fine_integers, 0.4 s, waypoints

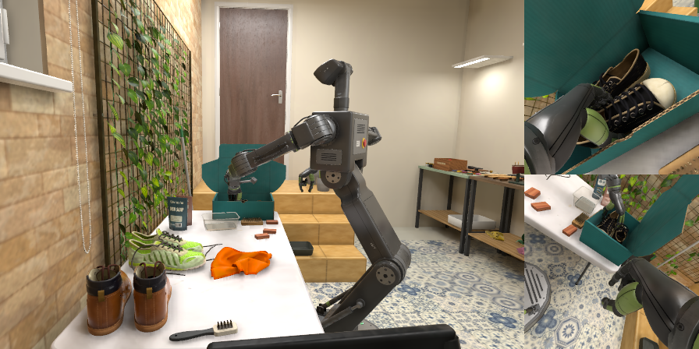R 301 -295 136, -5 8 -100, 82 58 0, 14, tips 15 26 124, 15 68 125, 6 43 74, -10 40 66, -22 39 60. L 559 7 51, 1 -1 -100, -52 85 -1, 64, tips 15 -6 125, 21 -86 126, 4 -84 125, -13 -86 122, -27 -87 110. Base. Camera -436 1381 467, 52 -84 -13, -85 -53 2
30106,-29465,13577,-14018,-27164,-717,1426,1492,2623,12442,1519,6792,12545,636,4307,7426,-978,3996,6597,-2159,3876,5968,55854,696,5086,-8499,30135,-134,6424,1522,-581,12457,2120,-8645,12581,423,-8364,12542,-1283,-8600,12163,-2676,-8684,10982,0,0,0

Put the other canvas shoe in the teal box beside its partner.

30135,-29471,13577,-14022,-27164,-719,1406,1497,2584,12428,1510,6754,12542,630,4320,7450,-982,3988,6597,-2107,3888,5916,55793,654,8249,-8525,30187,31,6902,1510,-530,12457,2116,-8767,12566,422,-9106,12530,-1282,-8824,12135,-2743,-9007,10858,2,-5,-5
